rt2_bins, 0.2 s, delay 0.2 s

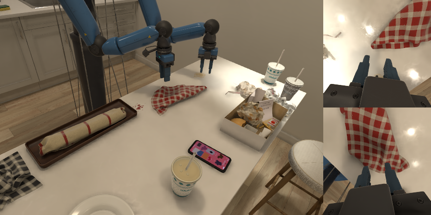R 484 55 1038, 15 2 -99, 92 -37 13, 34. L 565 297 1029, 12 -1 -99, -88 -46 -10, 34. Base. Camera 1044 -637 1560, -49 61 -63, 73 68 9

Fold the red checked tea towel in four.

0 121 146 113 127 138 116 163 132 128 114 128 134 145 164 128 128 128
